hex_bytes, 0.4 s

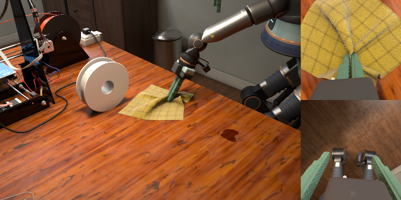R 274 496 1564, 0 100 0, 3 0 100, 80. L 45 699 1138, -44 88 -17, -35 0 94, 3. Camera 1475, -2 53 85, 100 4 0

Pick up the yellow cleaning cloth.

80080080080080080000087E7CE6E8800800800EC8
